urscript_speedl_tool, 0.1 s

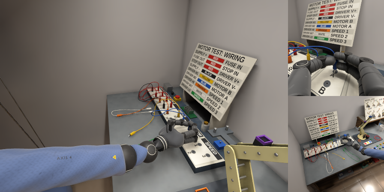R 215 449 555, 78 4 63, 63 -2 -78, 0, tips 0 -13 159, 15 4 161, -15 12 161. Base. Camera 538, 0 47 88, 100 0 0

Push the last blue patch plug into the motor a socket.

speedl(in_tool([-0.008, 0.007, -0.005, 0.00, 0.00, 0.00]), a=5)
rq_move(255)
set_thumb([0.000, -0.030, 0.031])
set_index([0.000, 0.029, 0.029])
set_middle([0.000, 0.021, 0.022])
set_base([0.000, 0.000, 0.00])
